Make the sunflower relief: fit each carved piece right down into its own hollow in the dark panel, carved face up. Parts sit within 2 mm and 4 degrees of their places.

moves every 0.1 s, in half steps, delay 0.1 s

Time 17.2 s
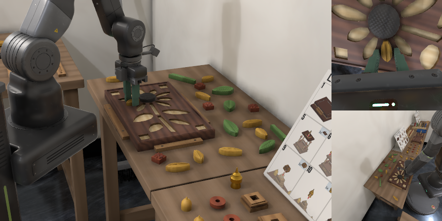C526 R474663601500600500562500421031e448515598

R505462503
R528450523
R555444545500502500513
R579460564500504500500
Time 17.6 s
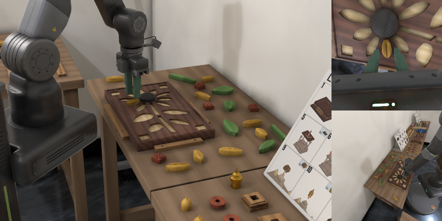C526 R479654605500600500561500421031e442511591

R591480574500506500500
R596494578500506500500
R597498579500506500500
R598500578500506500500
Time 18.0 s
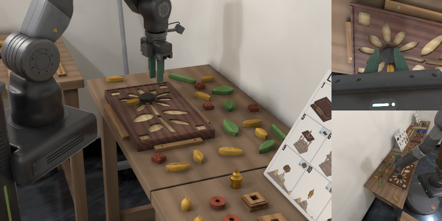C526 R499650621500600500558500419031e452517599

R597500577501506498500
R594504577501504498500
R590510575501504498500
R577524563501504498500
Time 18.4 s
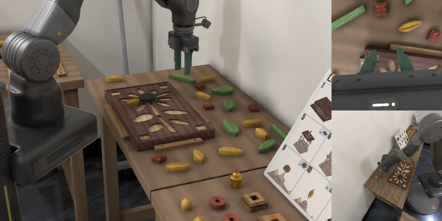C526 R521651639499600500555500416044e464529609

R559536546
R532538525501502498500
R509532508
R500516500
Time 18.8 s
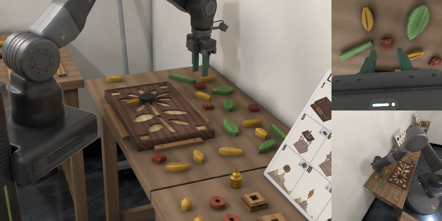C526 R532658647500600500553500415044e471538615

hold
hold
hold
hold
R496510500
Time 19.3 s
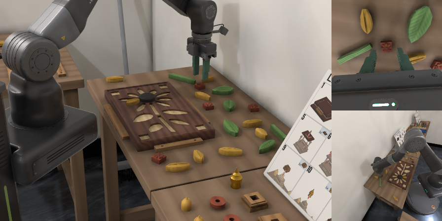C526 R532660647500600500553500415044e471538615

R496524500
R496530500
R498528499
R498520499
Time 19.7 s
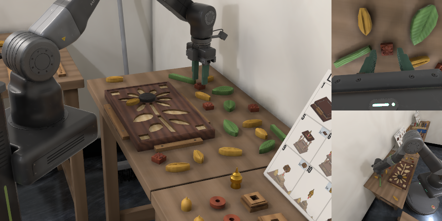C526 R531666647500600500553500415044e473541617

R498510499500500500478
hold
R498500499
R498500499
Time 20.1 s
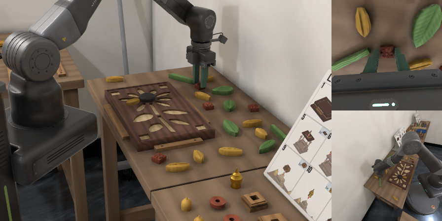C526 R531667647500600500553500415027e474542617

hold
hold
R498500499500500500494
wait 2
R498484499
R497462498
R489430496500504500500
R476412493500508500500
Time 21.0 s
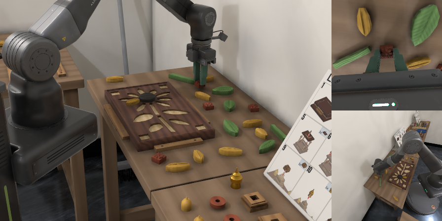C526 R531662647500600500553500415027e471538615

R444422481500512500500
R410446471500516500500
R391474465500518500500
R392502463500518500500
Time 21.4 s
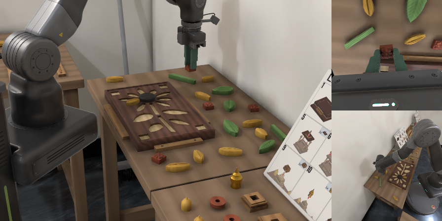C526 R517647643501600500544500410027e457523607

R413528471499514502500
R438542480499510502500
R468542488
R489532496
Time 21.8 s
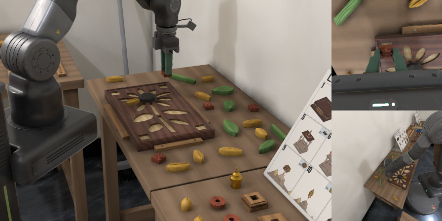C526 R500654637500600500535500406027e453522608

R498518499
hold
hold
hold
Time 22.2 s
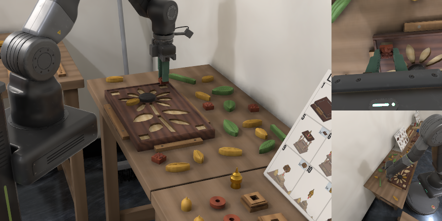C526 R499657637500600500535500406027e454523609

R498504499
R498508499
R498510499
R499510497
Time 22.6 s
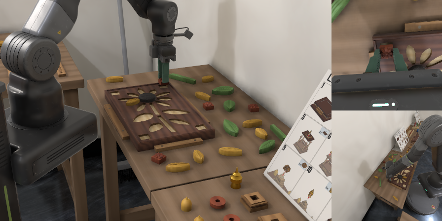C526 R499659637500600500535500406027e454524610

R499510497
R500510500
R500510500
R498508499
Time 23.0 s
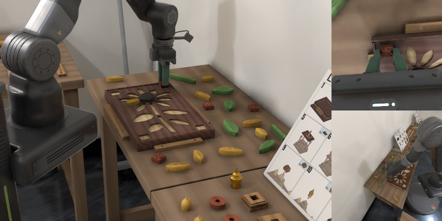C526 R500662637500600500535500406027e456525612

R498504499
hold
hold
R498500499500500500514
R498498499500500500507
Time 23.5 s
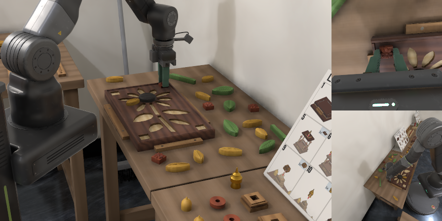C526 R500662637500600500535500406027e456526612

hold
hold
hold
R498496499
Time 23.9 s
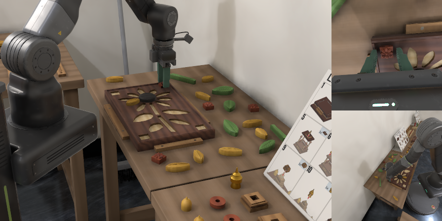C526 R500662637500600500535500406034e456526612

R498494499
R498490499
R500480500
R505470503
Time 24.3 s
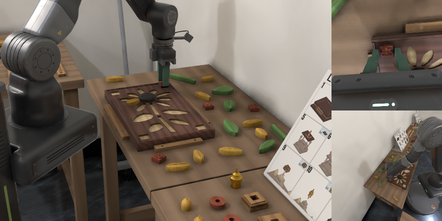C526 R500660637500600500535500406034e455524611

R522458515500498500500
R543452529500496500507
R566462545500494500500
R582478554500492500500
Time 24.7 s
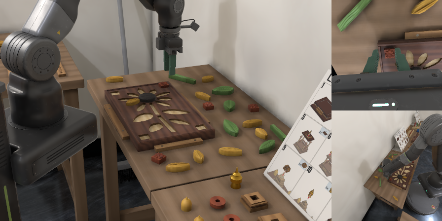C526 R509651643500600500537500407034e456524610

R588490560500490500500
R588498560501490498500
R586506559501492498500
R580516553501492498500
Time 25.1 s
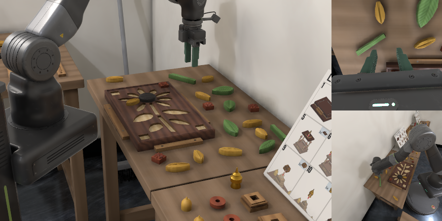C526 R529651657500600499544500410041e466536617

R564528541
R543536529503496499500
R519534515
R504524505
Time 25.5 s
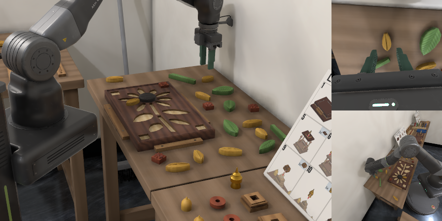C526 R539658663500600500547500412041e474547622

R498510499
hold
hold
hold
hold
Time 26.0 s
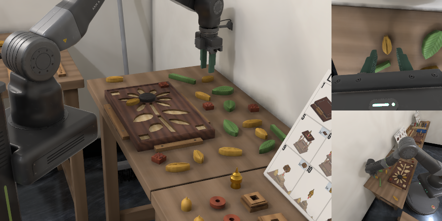C526 R539660663500600501547501412041e474548622

hold
R497498501
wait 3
R497512498
R498528496
R498534496
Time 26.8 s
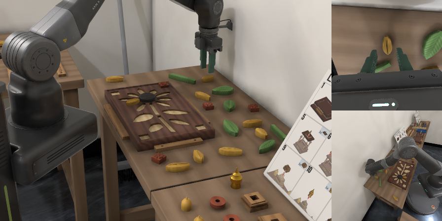C526 R539662663500600501547501412041e475549623

R497532498
R498522499
R498512499500500500478
hold
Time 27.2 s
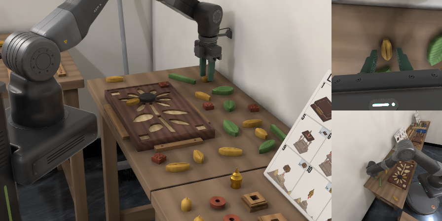C526 R539668663500600501547500412041e476552625

R498500499
hold
hold
hold
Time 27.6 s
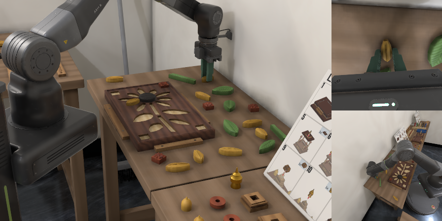C526 R539668663500600501547501412024e476552625

R498500499498500499494
hold
R497500501500500500500
hold
R498496499
R498482499
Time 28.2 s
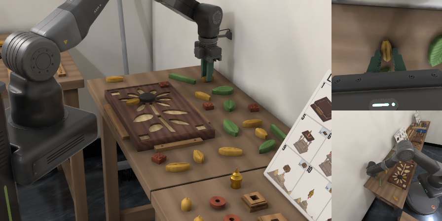C526 R539668663500600500547500412024e476552625

R497460498
R486430492500506500500
R472412481500514500500
R441422462500528500500
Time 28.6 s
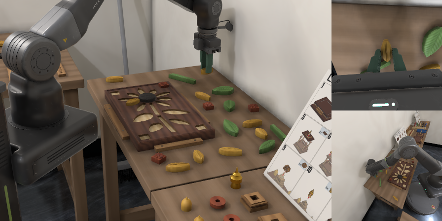C526 R536655661500600500542500409024e471543620

R415448444500542500500
R400472433500550500500
R398488429499552502500
R396498428499552502500
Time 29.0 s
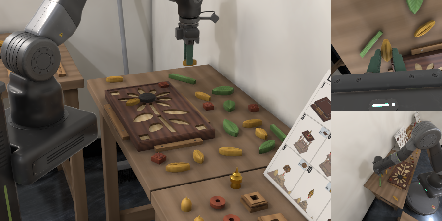C526 R516648648500600500508500400024e458526610

R395500430499550502500
R395498430499550502500
R395500430500552500500
R398504429500550500500
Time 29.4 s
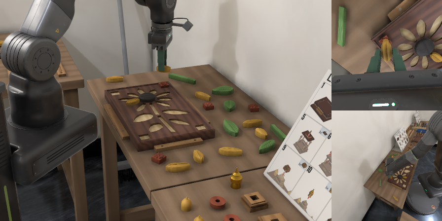C526 R493648632500600500469500405024e445516601

R401512431499546502500
R417528443499536502500
R441540459500522500500
R468540479500510500500
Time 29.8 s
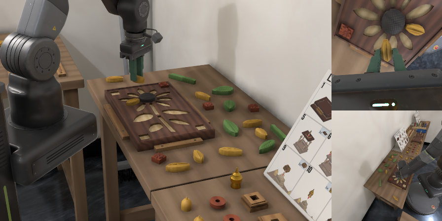C526 R475654620500600500445500417024e439512599

R488532493
R498520499
hold
hold
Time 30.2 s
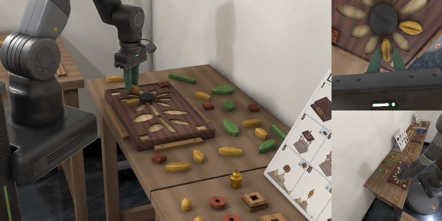C526 R474658619500600500444500417024e441515603

hold
R499502497
R499506497
R501510498
R501510498
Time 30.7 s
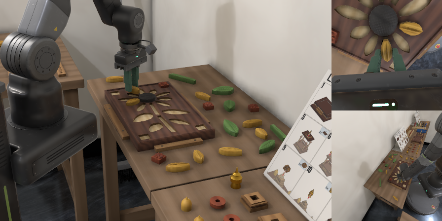C526 R474660619500600500444500417024e442515604

R500510500
R498510499
R498510499
R498510499
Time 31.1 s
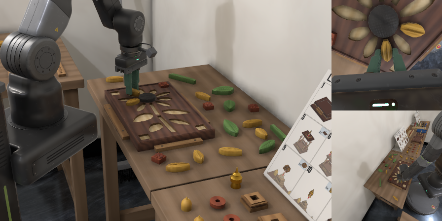C526 R474662619500600500444500417024e444517606

R498508499
R500504500
hold
hold
R498502499500500500515
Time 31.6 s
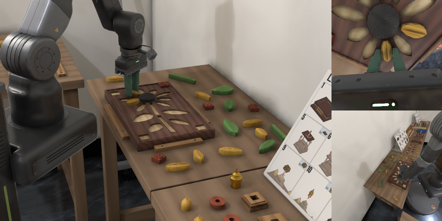C526 R474663619500600500444500417024e445518607

R498500499500500500507
hold
hold
hold
hold
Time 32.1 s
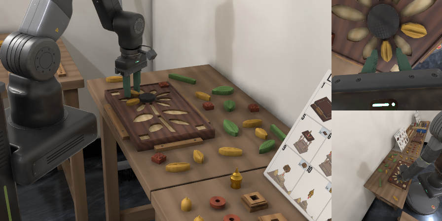C526 R474663619500600500444500417031e445518607

R501496498
R501494498
R498490499
R498480499
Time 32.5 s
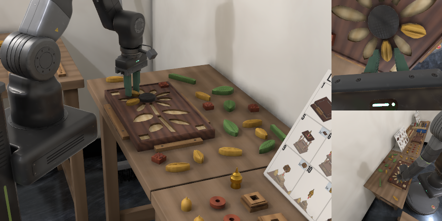C526 R474662619500600500444500417031e444517606

R502466504
R519452520
R535446539500502500500
R556458560
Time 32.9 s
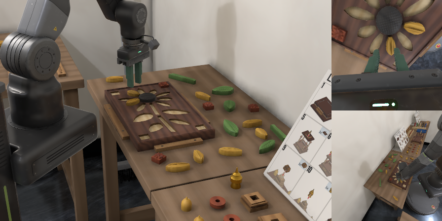C526 R478653624500600500443500418031e440513600

R570476575500502500500
R578490582
R578498582500502500500
R576500581
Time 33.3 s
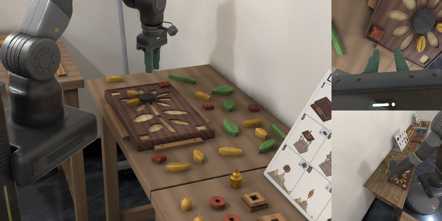C526 R495650641500600500442500418031e447519607

R575502582501502498500
R573506581501502498500
R570514575
R557526558500502500500
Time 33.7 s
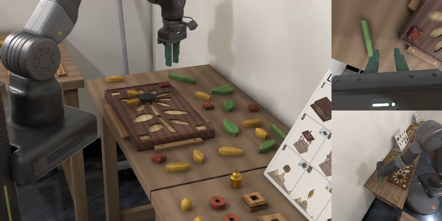C526 R511652659500600499441499419031e457530618

R539536541
R519536523
R506526506
R498512499503500499500
